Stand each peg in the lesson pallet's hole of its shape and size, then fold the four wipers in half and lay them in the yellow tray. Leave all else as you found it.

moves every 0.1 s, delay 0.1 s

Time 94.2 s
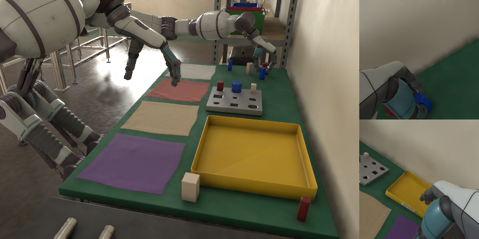C528 R478567441500600499597500476119t521487652i530630654m506630655e370546373 L606611598500600500402500519020t521467653i530422654m505429654e483572660

L500475500
L499470500t501495499i500505498m501502499
L498467495500501500500t501493499i500506498
L495468486500503500500e506486497
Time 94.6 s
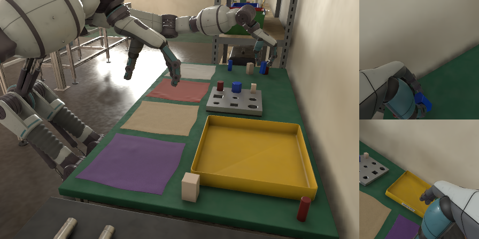C528 R478567441500600499597500476119t521487652i530630654m506630655e370546373 L606600598500600500402500519020t521466653i530423655m506430654e484568659

L491476476500505501500t501492499m500502500
L488486469500506501500
L487496464500507501500
L487499463501507501500
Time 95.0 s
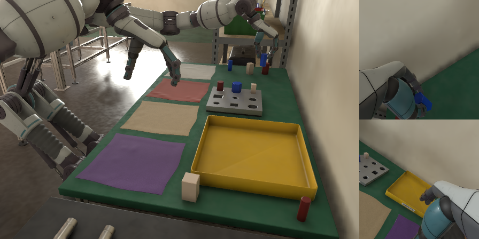C528 R478567441500600499597500476119t521487652i530630654m506630655e370546373 L602592587499600500403499526019t521466653i530423654m506430654e487566656

L486500462500507501500
L486499462500507501500e507500488
L486500463500508502500
L486499463500508502500t502492498i499507498m500503498
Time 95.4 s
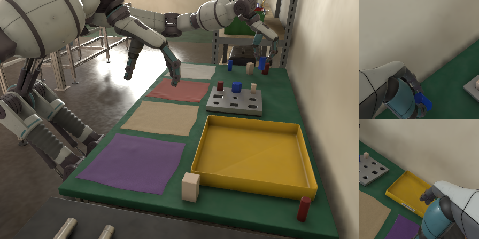C528 R478567441500600499597500476119t521487652i530630654m506630655e370546373 L596592571498600501407498536019t521466653i530423654m506430654e490567651

L486501463500507501500
L486500462500507501500
L486500463500507501500
L486499463500507501500i500506498m500501500e508499484
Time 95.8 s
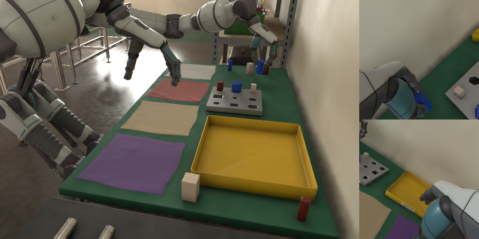C528 R478567441500600499597500476119t521487652i530630654m506630655e370546373 L590592556497600502411496546019t522466653i529423654m506431654e493568644

L486500463500507501500
L485500462500507501500
L485499463500507501500
L486499463500507501500
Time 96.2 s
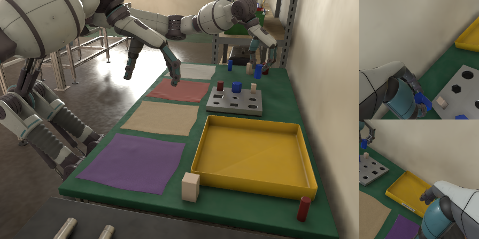C528 R478567441500600499597500476119t521487652i530630654m506630655e370546373 L584592540496600503416495554019t522466653i530423654m506431654e496569636

L486500463500507501500
L486501462500508501500e507499479
L487506466500507501500
L490514472500504501500
